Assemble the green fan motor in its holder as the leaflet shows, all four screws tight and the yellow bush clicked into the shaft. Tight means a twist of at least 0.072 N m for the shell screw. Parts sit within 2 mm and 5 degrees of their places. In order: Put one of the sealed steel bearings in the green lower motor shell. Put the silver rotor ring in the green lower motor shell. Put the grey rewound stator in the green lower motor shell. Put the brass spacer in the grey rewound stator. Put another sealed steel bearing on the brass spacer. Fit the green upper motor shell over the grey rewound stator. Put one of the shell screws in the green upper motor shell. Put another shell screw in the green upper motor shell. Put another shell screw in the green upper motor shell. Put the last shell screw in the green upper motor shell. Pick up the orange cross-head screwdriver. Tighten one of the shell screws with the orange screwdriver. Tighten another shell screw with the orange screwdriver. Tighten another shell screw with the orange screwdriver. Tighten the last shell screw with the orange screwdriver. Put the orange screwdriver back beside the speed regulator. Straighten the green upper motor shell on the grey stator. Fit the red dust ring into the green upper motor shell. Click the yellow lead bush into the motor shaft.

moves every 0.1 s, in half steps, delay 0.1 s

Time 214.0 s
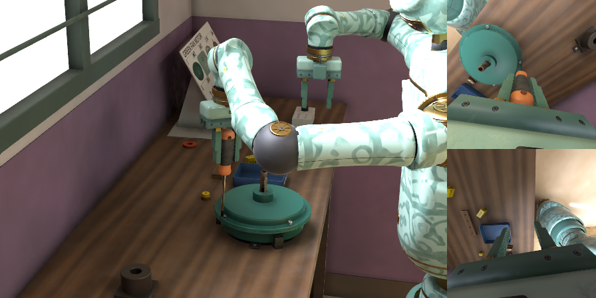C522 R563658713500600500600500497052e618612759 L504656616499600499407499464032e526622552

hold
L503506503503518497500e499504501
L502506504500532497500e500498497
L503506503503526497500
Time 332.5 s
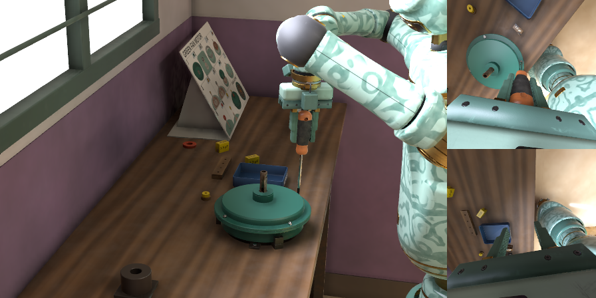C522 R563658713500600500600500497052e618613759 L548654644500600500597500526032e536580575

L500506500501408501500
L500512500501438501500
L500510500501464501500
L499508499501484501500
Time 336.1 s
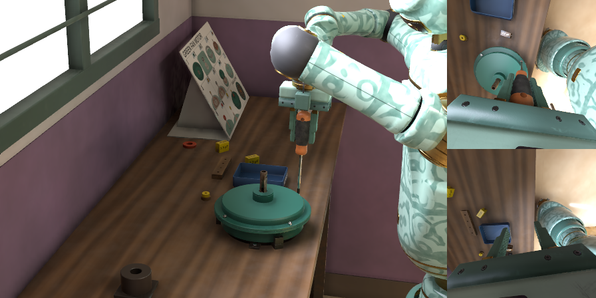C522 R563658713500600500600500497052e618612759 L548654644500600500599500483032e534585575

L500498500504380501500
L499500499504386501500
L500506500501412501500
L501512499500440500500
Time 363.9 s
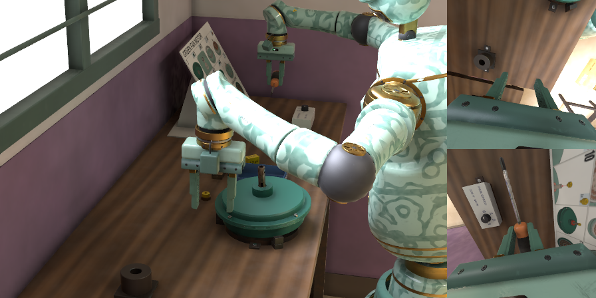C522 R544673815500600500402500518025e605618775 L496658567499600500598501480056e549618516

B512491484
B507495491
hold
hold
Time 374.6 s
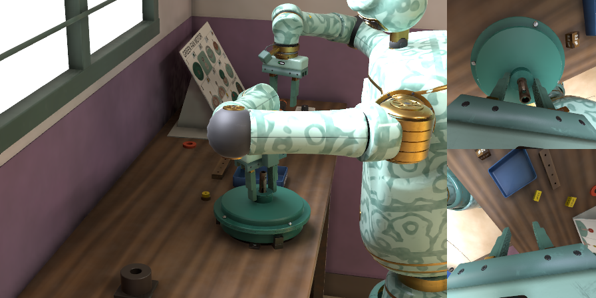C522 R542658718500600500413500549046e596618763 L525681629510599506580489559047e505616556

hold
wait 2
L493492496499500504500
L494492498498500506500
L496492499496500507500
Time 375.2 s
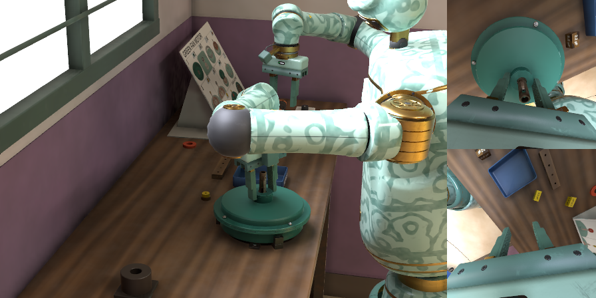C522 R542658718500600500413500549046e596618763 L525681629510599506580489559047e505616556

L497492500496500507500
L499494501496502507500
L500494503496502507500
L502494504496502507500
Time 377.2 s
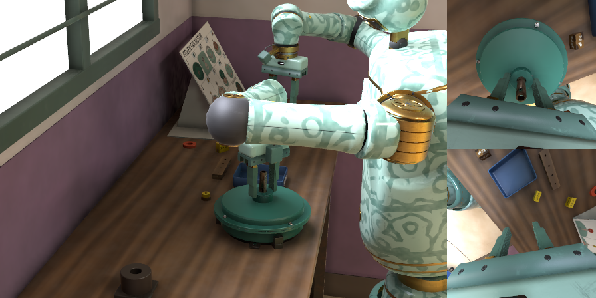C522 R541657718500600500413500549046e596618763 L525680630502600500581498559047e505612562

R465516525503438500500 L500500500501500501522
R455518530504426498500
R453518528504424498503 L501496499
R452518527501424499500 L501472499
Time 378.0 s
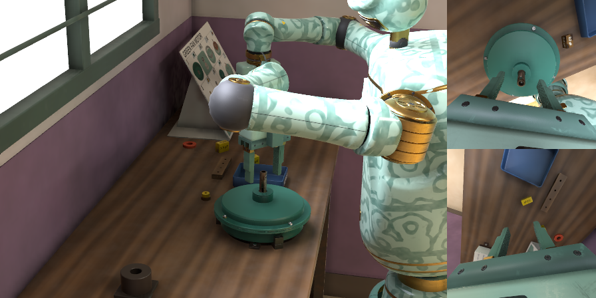C522 R524665729501600503411503455049e587618761 L525669630501600500581499559069e506605561

R453518528503424497503 L483460423e516486415
R453518528503424497500 L474476391
R452518527503422497500 L470482374
R453518528503424497500 L470488369
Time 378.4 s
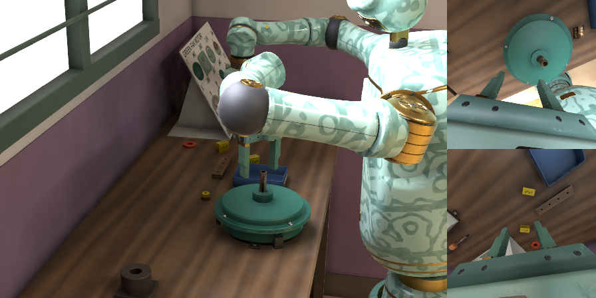C522 R514669734502600505448506415052e580618759 L521661613501600501581498559069e510601544

R453518528503424497500 L469492366497500500500
R455516527501426496500 L471496367
R455516527501424496503 L470496369
R458516527501424496500 L470496369
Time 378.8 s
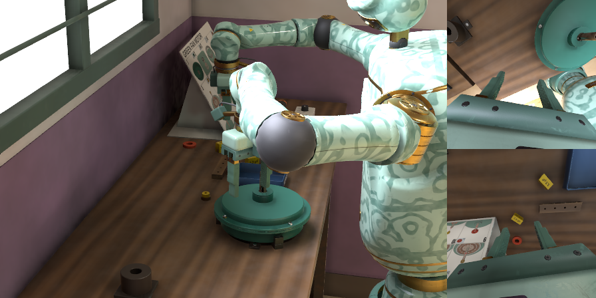C522 R504673740503600507501507400052e573617756 L515660585501600501581499559069e525605516

R459518525502424494500 L468494364
R462516522502424494500 L469494366
R464516522502424494500 L470496369
R466514523502424494500 L475496384496500502500
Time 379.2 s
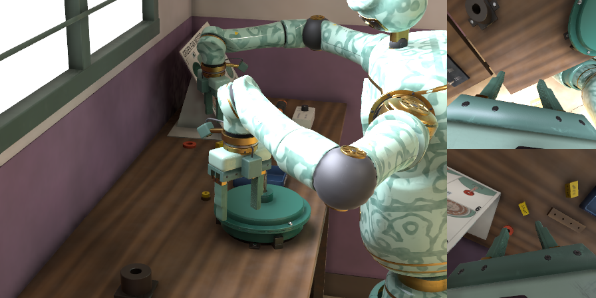C522 R495677745503600509555506416055e566616752 L509658558500600502581499559069e546612499

R469514520501424493500 L480498408
R470514519501424493503 L490500445
R471514517501428493500 L496500478
R469516520500444494500
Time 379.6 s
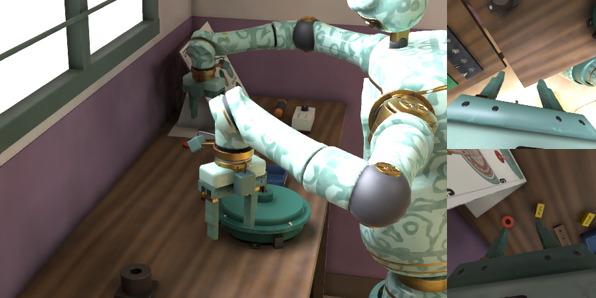C522 R488681749503599511591502458058e559616748 L506658542500600501581500559069e557617493

R467520522501464496500
R466526520501482499500
R470526516
R481520510
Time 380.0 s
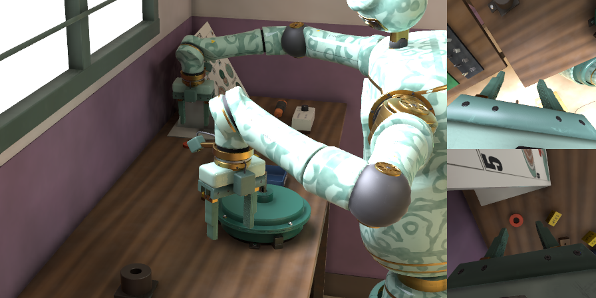C522 R481686753503599512598499480058e552619741 L506658542500600500581500559069e557617493

hold
R499500501
hold
hold
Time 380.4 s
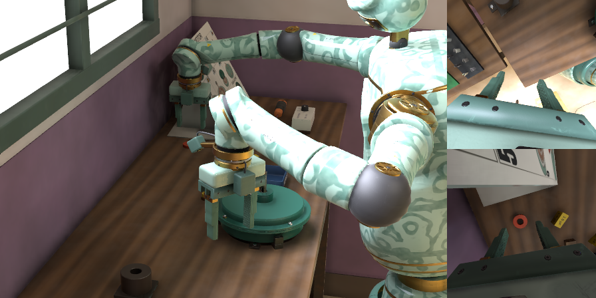C522 R479687754503599512598500480058e549621738 L506658542500600500581500559069e557617493

hold
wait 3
R500522500
R497546500
R496556502
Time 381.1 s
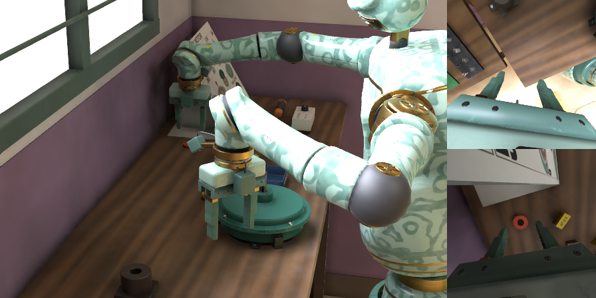C522 R479691754503599512598500480058e548622738 L506658542499600500581500559069e557617493

R496550502
R499540499
R500530500
R500516500
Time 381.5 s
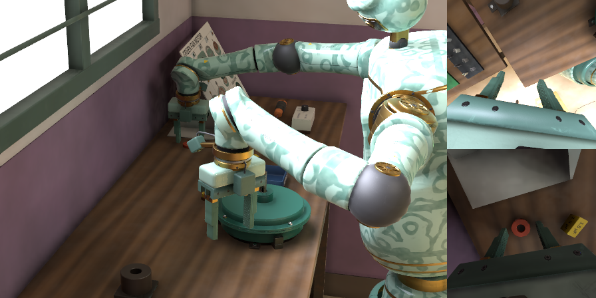C522 R478701754503599512598500479058e546628734 L506658542500600500581500559069e557617493

hold
R501500501
hold
R500500500
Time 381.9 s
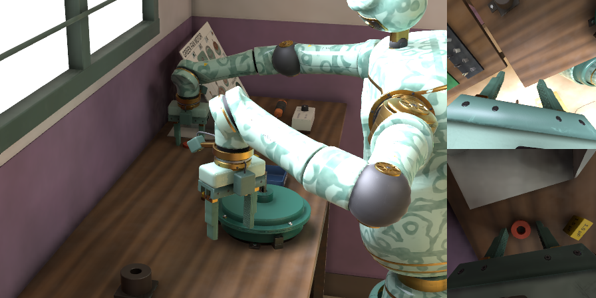C522 R478702754503599512598500480058e546630733 L506658542500600500581500559069e557617493

R500498500500500500471
hold
hold
hold
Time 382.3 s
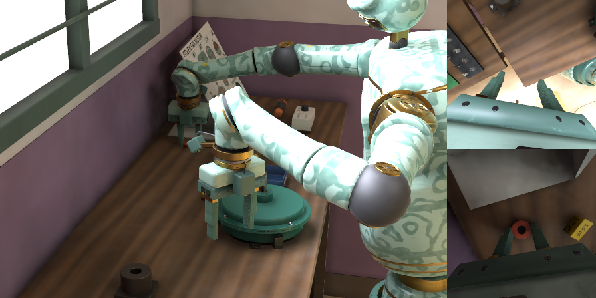C522 R478702754503599512598500480038e546630733 L506658542500600500581500559069e557617493

R501500499
hold
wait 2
R501470501
R502440494
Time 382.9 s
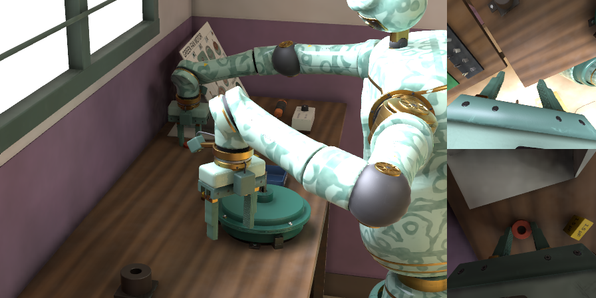C522 R478702754503599512598500480038e546630733 L506658542500600500581500559069e557617493

R514418467500496500500
R525412436499490501500
R532418410496468502500
R536432393495446503500
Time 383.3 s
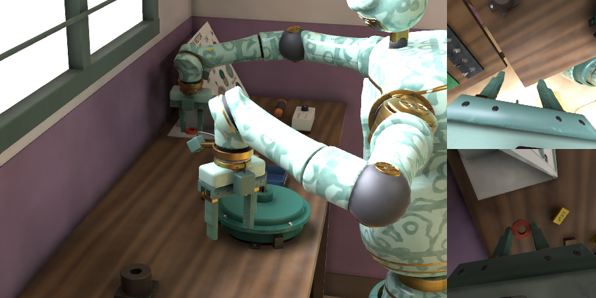C522 R480687748501599513599501483038e551620741 L506658542500600500581500559069e557617493

R540450383497438503500
R541460381497442503500
R543466380497446503500
R541470379499450504500
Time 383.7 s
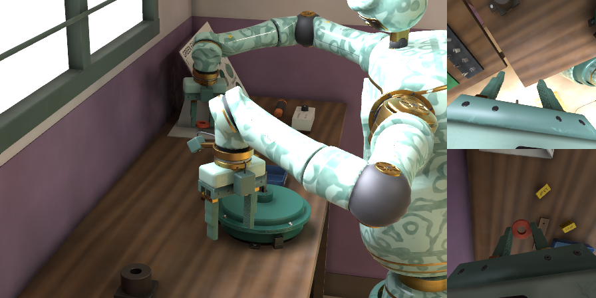C522 R489676725493599510597504523038e559612747 L506658542500600500581500559069e557617493

R542472377500450506500
R542472374502448504500
R542472377502448504500
R541470376503448505500
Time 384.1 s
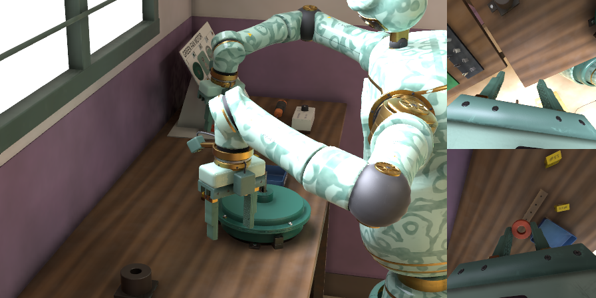C522 R498670700486599507582508556038e558608746 L506658542500600500581500559069e557617493

R542472377505450507500
R542472377505450507500
R542470374506448508500
R542472374507448507500
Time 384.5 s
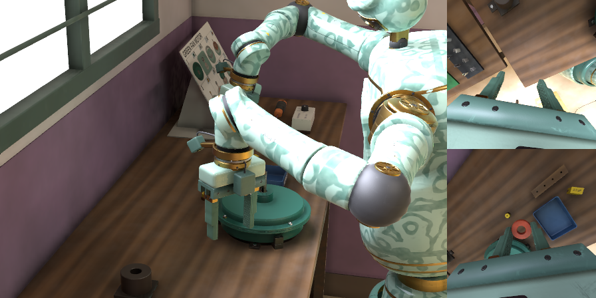C522 R507663674479598504556509582038e550603737 L506658542500600500581500559069e557617493

R542472374509446508500
R542474377510442509500
R540476383512444511500
R539482390510448509500
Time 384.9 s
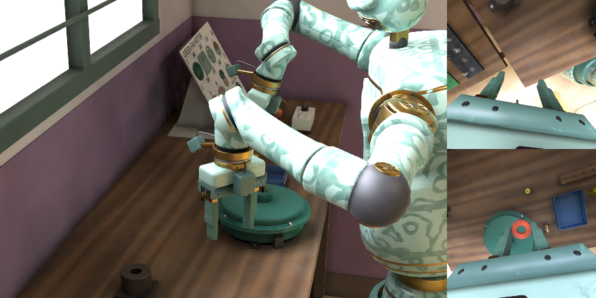C522 R516658649472596501520504598038e541595720 L506658542500600500581500559069e557617493

R530494415506466505500
R521504444
R510506471
hold
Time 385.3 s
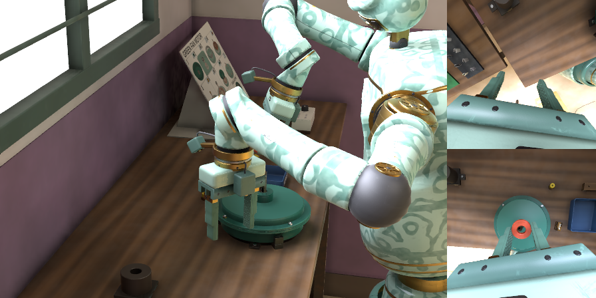C522 R523656631467595499495499600038e536591703 L506658541500600500581500559069e557617493

R503500497
hold
hold
hold
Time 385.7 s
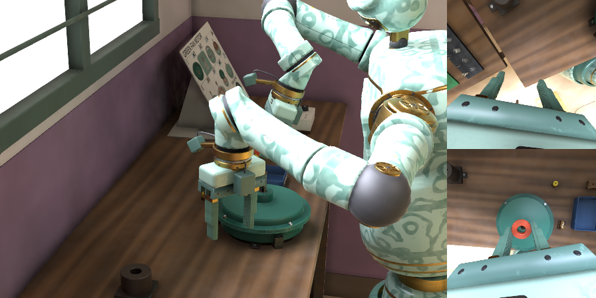C522 R524657630468595498495500600038e535591702 L506658542500600500581500559069e557617493

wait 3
R501518501
R504536501499500501500
R506542502
R506538502
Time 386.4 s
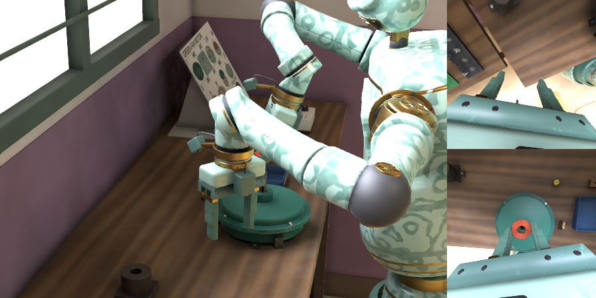C522 R524660630467594498495500600038e535593701 L506658542500600500581500559069e557617493

R504530501
R503524500
R499512499
R494506500
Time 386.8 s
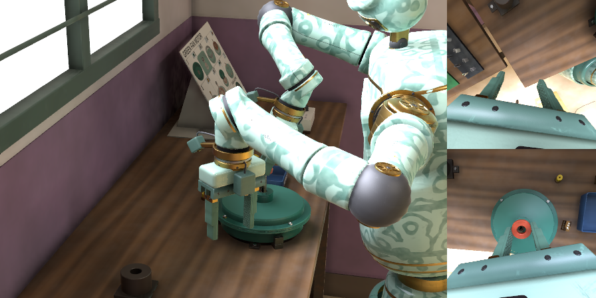C522 R525667630467594498495501600038e533597701 L506658542500600500581500559069e557617493

hold
R494506500
R494508500501500493500
R494512500502500483500
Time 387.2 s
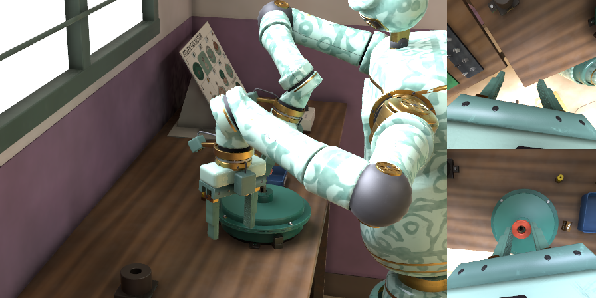C522 R524667630467594498495501600038e533597701 L506658542499600500581500559069e557617493

R497516500503500473500e493528505
R499518501503500470500
R499518501502500480500
hold
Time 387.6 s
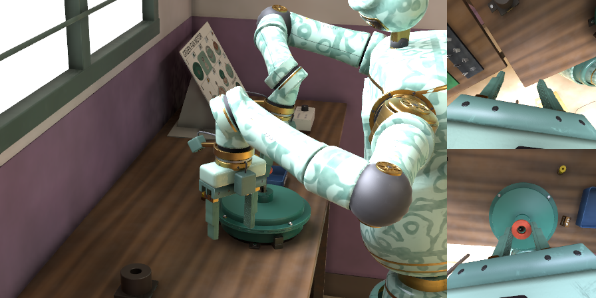C522 R524668630483599499494501600038e533601702 L506658542499600500581500559069e557616493

hold
L500500500
hold
hold
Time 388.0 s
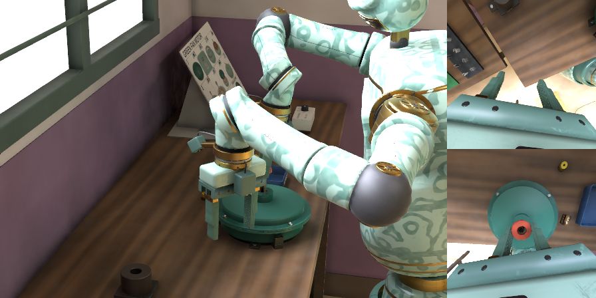C522 R524669630486599499495500600038e532602702 L506658542499600500581500559069e557616493

R500484500
R500460500500498500500
R496438499497480516500
R496436499495462530500
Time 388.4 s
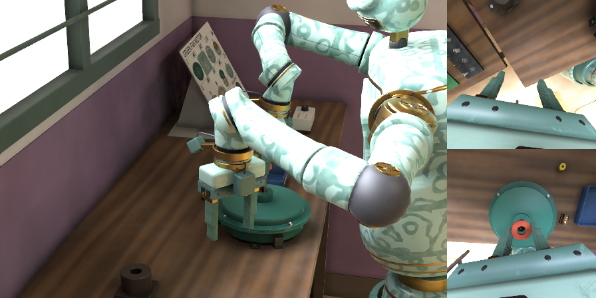C522 R524665630486599499494500600038e533599702 L505658542500600500581500559069e557617493

R497460497496464529500
R496486499498474520500
R497500500499488510500
R500500500499496504500
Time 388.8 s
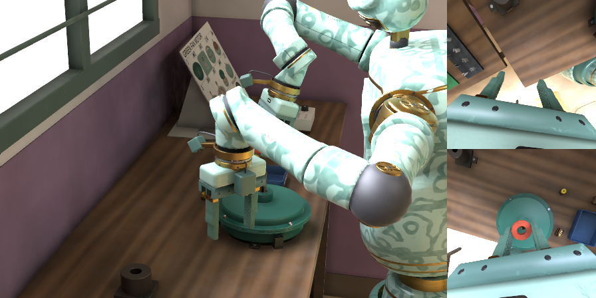C522 R523657630470595491471500596038e536592706 L506658542500600500581500559069e558616493

hold
hold
hold
hold
R501500501
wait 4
R506518500
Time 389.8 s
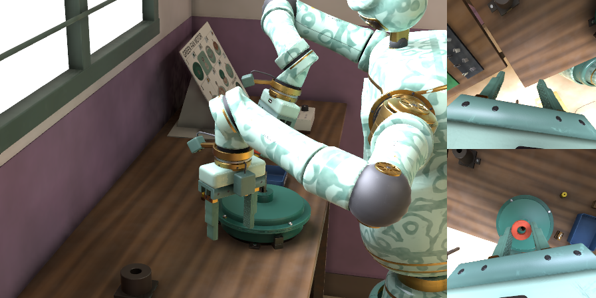C522 R523657630468594489469500595038e536593707 L506658542500600500581500559069e558616493

R511536499
R511542499500500503500
R508538500
R507534501
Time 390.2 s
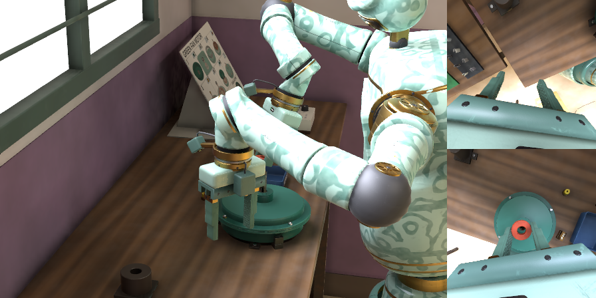C522 R524663630468594490469500595038e535595706 L506658542500600500581500559069e558616493

R503524500
R499512499
R496504499
R496502499
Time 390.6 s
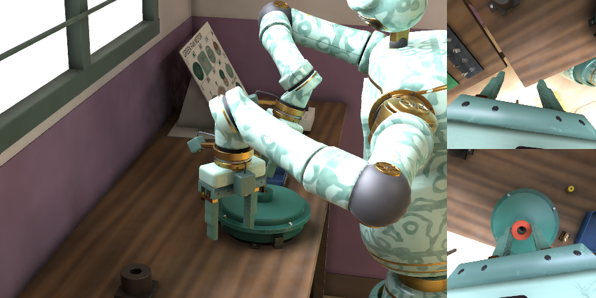C522 R525668630467594490469500595038e534598705 L506658542500600500581500559069e558616493

hold
R499502499502500491500
R501504499505500483500
R503508500507500474500
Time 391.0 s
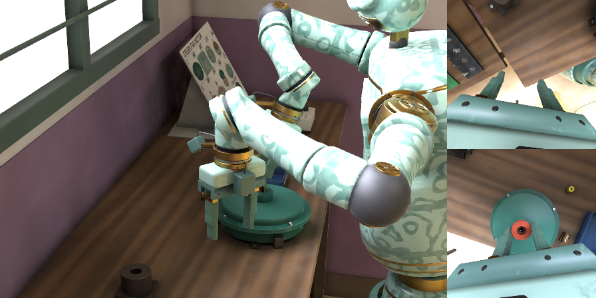C522 R524669630469595491469500595038e534599705 L506658542500600500581500559069e557617493

R503508500508500473500
R503506500506500481500
R503502500501500493500
hold
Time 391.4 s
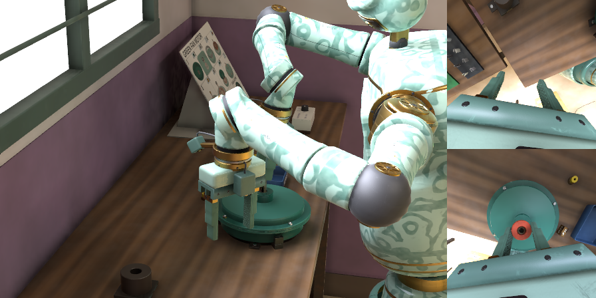C522 R524670630486599496469499595038e533600702 L506658542500600500581500559069e558616493

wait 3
R503500500
hold
hold
R503524500e494522498
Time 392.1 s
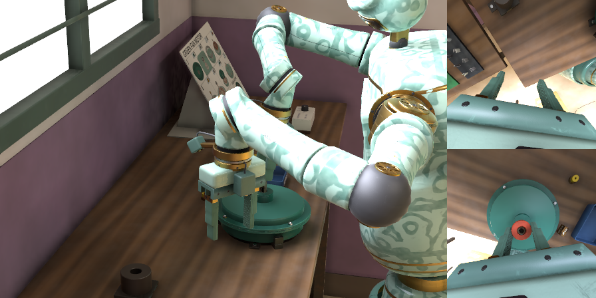C522 R525670630486599496469500595038e533600703 L506658542500600500581500559069e558616493

R503546500e491536498
R501552499
R503536500
R503522500
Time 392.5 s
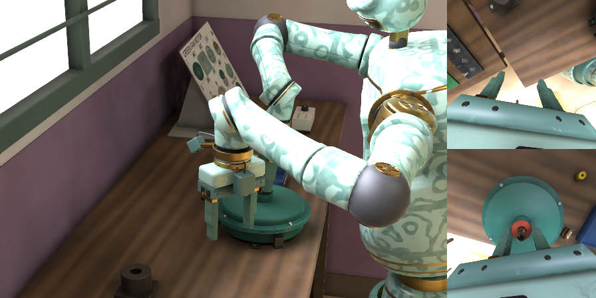C522 R525678630486599496469500595038e532605702 L506658542500600500581500559069e557617493

hold
hold
hold
R503506500500500500516
hold
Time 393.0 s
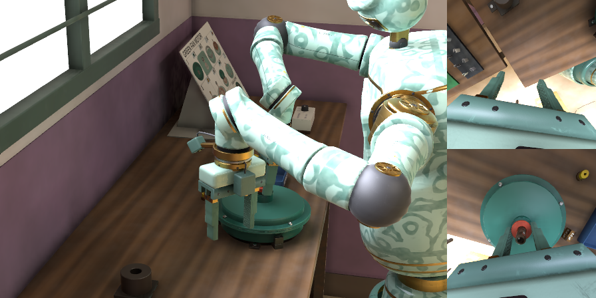C522 R525679630486599495469500595038e531607702 L506658542500600500581500559069e557617493

hold
hold
R500482500
R500454500
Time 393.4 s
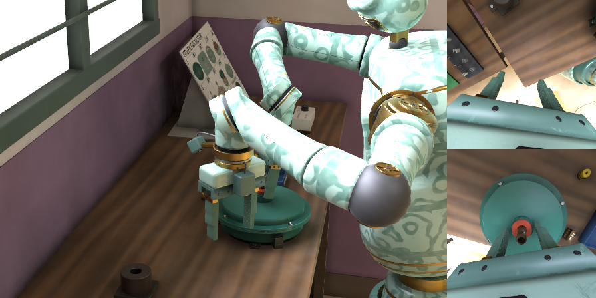C522 R525680629486599496469500595054e531607702 L506658542500600500581500559069e557617493

R500428500
R501414501
R488428516500506497497
R464464543500518494500
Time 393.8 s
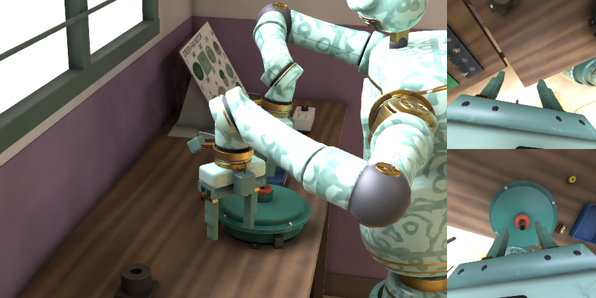C522 R525665630486599495470500595053e533599703 L506658542500600500581500559069e557617493

R440504567498536493495
R428534584497552489500
R424554588498562487495
R427564588499562489500
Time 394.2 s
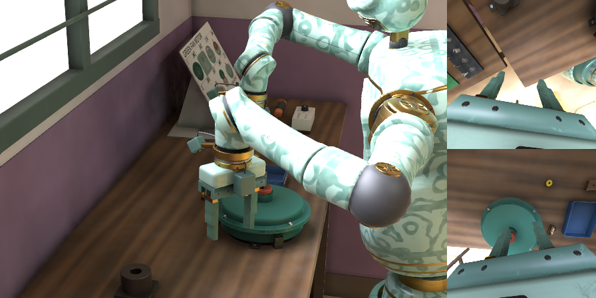C522 R511667644492600497499503600041e536600713 L506658542500600500581500559069e558617493

R430570582501558490495e503556530
R432572579501558490500
R447564565501544493500
R463552545501522499500
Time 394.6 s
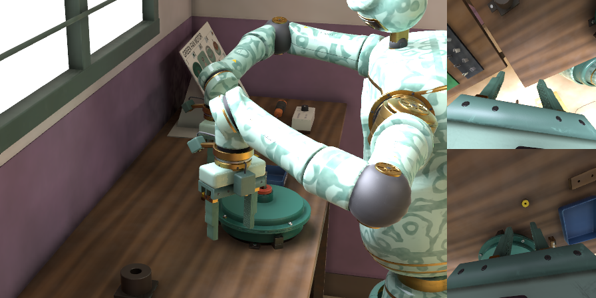C522 R496682661500600499541501591036e537611719 L506658542500600500581500559069e558617493

R479534524
R492516509
R499504501
hold
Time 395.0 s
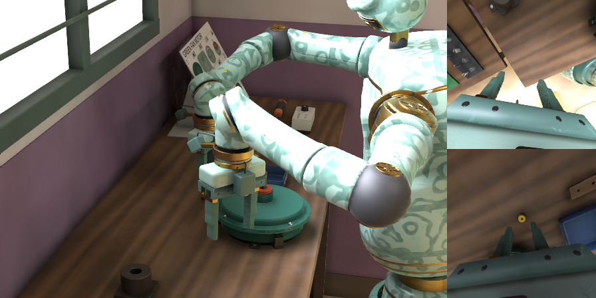C522 R493688665500600500545500589036e537616720 L506658542500600500581500559069e558617493

hold
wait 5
R500518503
R498538506
R498546506
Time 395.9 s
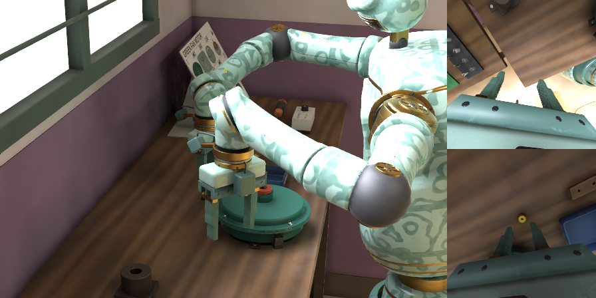C522 R492689665500600500545500589036e537617720 L506658542500600500581500559069e557617493

R499538504
R501532501
R501526501
R500516500
